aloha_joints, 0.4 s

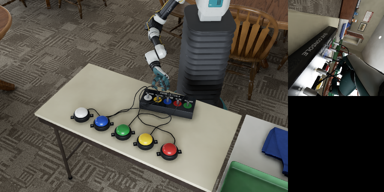R joints -8 36 105 58 -25 -97, 512 -369 122, 84 -33 -43, 37 93 1, 13, tips 18 27 107, 17 67 108, 6 44 72, -10 40 65, -21 39 58. Torso joints 386. Base. Camera 1829 -487 1315, -73 2 -68, 2 100 0
[-0.143, 0.629, 1.837, 1.006, -0.429, -1.696, 0.14, 0.018, 0.027, 0.107, 0.017, 0.067, 0.108, 0.006, 0.044, 0.072, -0.010, 0.040, 0.065, -0.021, 0.039, 0.058, 0.386, 0.000, 0.000, 0.000]

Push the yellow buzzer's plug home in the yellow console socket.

[-0.361, 0.739, 2.069, 0.663, -0.343, -1.273, 0.32, 0.016, 0.015, 0.107, 0.015, 0.079, 0.108, 0.007, 0.044, 0.075, -0.010, 0.040, 0.066, -0.021, 0.039, 0.059, 0.387, 0.000, 0.000, 0.000]
